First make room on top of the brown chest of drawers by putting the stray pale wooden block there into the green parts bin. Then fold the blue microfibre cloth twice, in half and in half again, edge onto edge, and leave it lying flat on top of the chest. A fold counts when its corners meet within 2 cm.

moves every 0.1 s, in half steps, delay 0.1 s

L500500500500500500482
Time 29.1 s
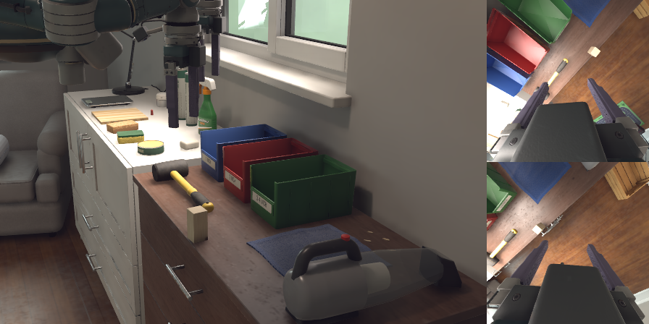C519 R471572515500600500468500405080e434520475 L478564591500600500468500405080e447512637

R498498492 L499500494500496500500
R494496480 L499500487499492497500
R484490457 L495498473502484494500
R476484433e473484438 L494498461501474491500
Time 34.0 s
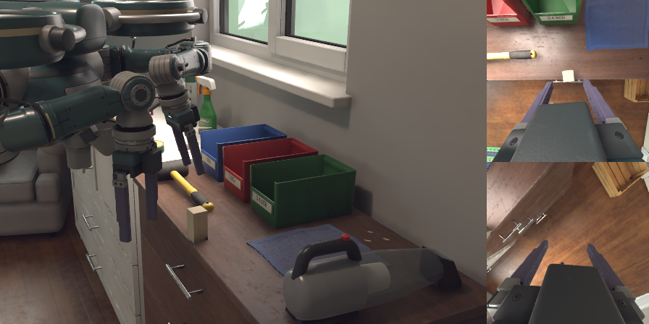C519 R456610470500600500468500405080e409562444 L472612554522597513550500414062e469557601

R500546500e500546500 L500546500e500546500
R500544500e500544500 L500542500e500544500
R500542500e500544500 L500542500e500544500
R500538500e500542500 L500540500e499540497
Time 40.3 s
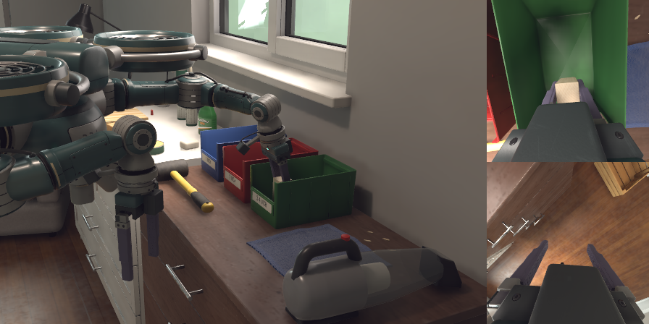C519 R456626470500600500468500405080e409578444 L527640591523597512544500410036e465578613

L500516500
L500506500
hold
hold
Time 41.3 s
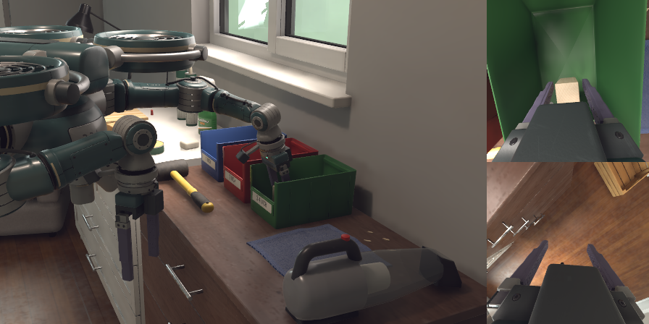C519 R456626470500600500468500405080e409578444 L527644591523597512544500410058e465580613

L493462496
L487432494
L476414490
L449426475501504498500e485464528
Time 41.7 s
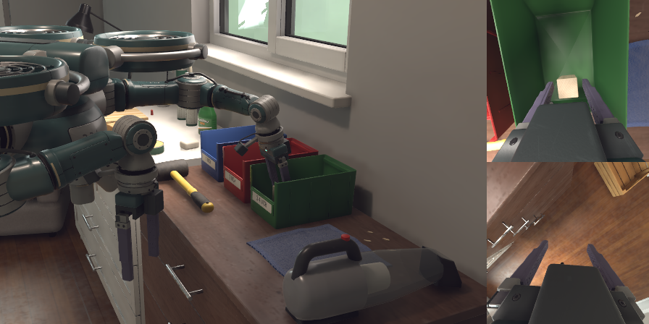C519 R456626470500600500468500405080e409578444 L525634590524596511544500410058e464575615

L425458458502508497508e484478530
L420488436502510497500e490488515
L438508418500512496500
L471520404502516494500
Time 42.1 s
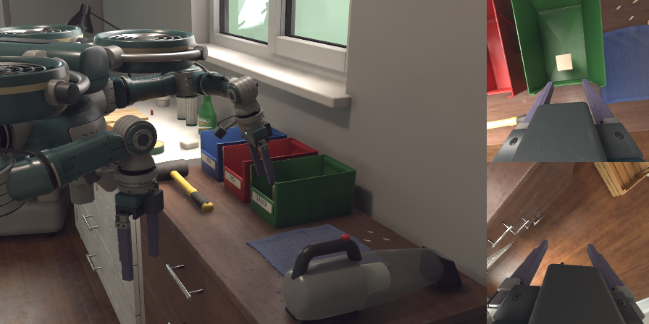C519 R456626470500600500468500405080e409578444 L513626583527596511540500408058e462571619

L502526395502520494500
L526530391502520494500
L538530391503518492500
L543530395501516491500
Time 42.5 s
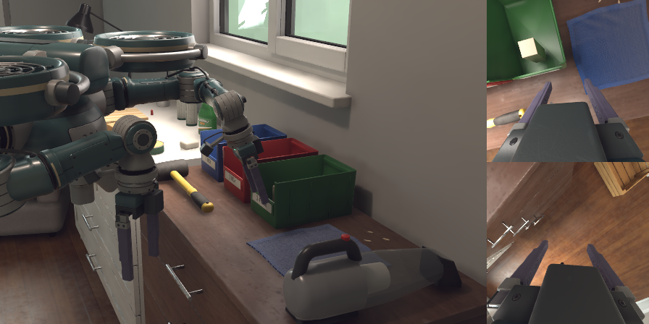C519 R456626470500600500468500405080e409578444 L511631562533594509528500404066e468573606

L544530393501518491500
L542528396501518491500
L538526401501516491500
L532520423500512493500
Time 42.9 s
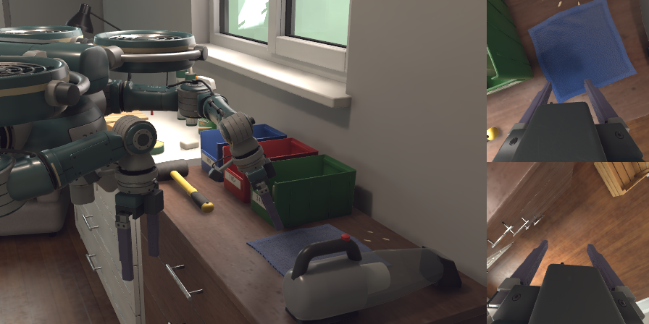C519 R456626470500600500468500405080e409578444 L520637540539592507516500401066e470577585

L523514448499510494500
L513508475
hold
L501500498
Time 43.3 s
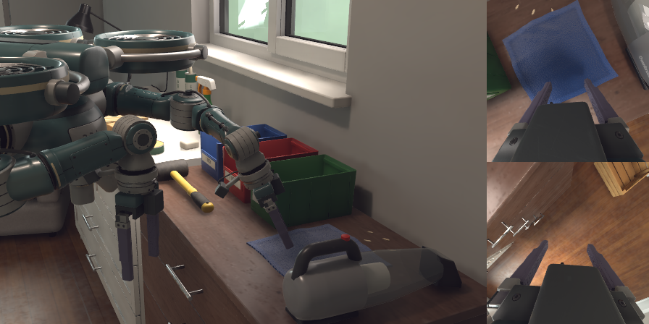C519 R456626470500600500468500405080e409578444 L524640528542591504510500400066e467580571

hold
hold
L502510501
L504520500
L504536500
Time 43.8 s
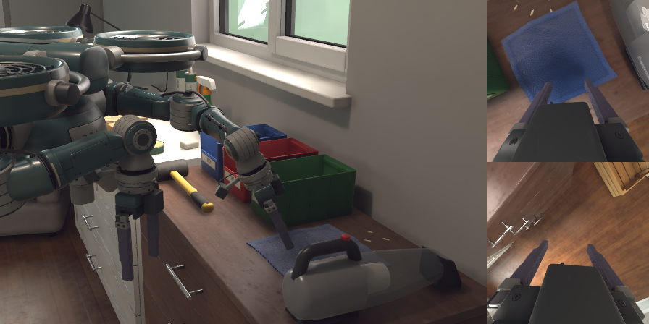C519 R456626470500600500468500405080e409578444 L524641528542591504510500400066e467581571

L504544500
L503540502
L502528501
L501520498
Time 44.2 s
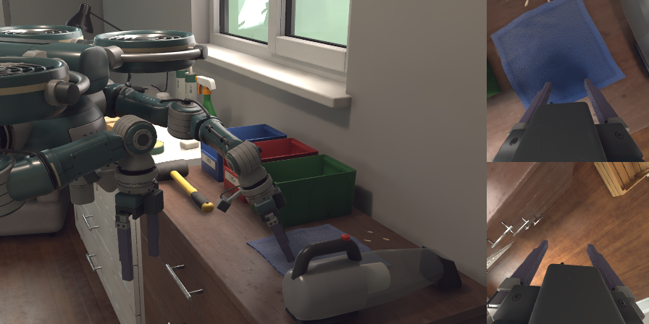C519 R456626470500600500468500405080e409578444 L525649529542591504510500400066e466585569

L498516499
L489510498500502500500e503496507
L477504500500504500500
L465502499500506500500
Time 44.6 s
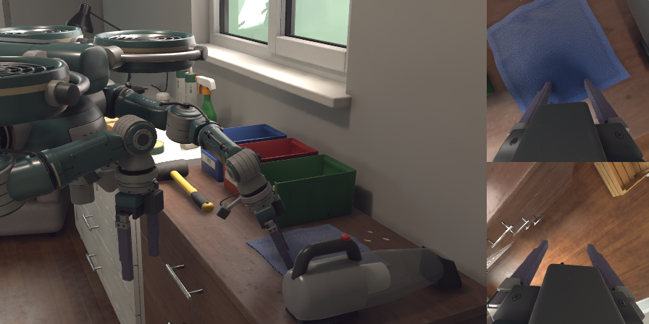C519 R456626470500600500468500405080e409578444 L524652528543590503509500400066e466586570

L458502499502508501500
L454502497502508501500
L454502497500508500500
L456502498499506502500
